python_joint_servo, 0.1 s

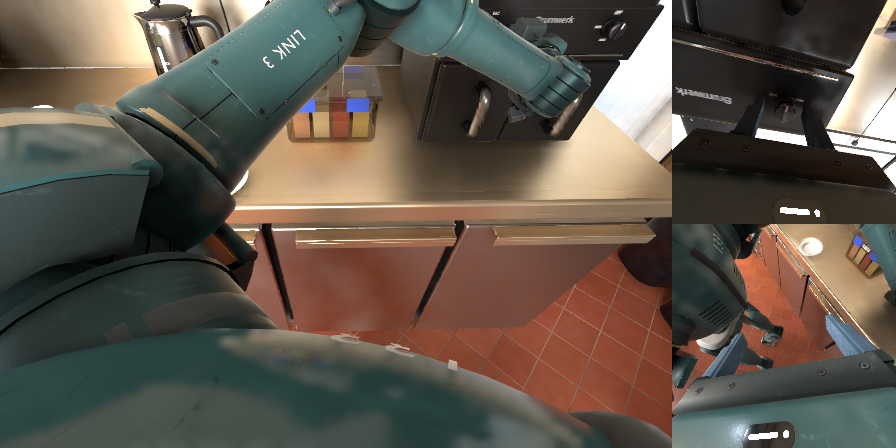R joints 87 48 -43 110 -44 90 -39, 318 -103 373, -24 72 -65, 90 42 13, 110. L joints 107 11 -135 62 -146 82 -64, 726 271 257, 70 71 0, -71 70 0, 52. Torso joints 385. Camera 85 54 449, 47 45 -76, 69 -72 0
right.servo_j([1.519, 0.832, -0.756, 1.923, -0.765, 1.577, -0.681])
right.gripper.move(0.110)
left.servo_j([1.865, 0.183, -2.358, 1.085, -2.551, 1.439, -1.120])
left.gripper.move(0.052)
torso.move(0.385)

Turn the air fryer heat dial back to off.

left.gripper.move(0.046)
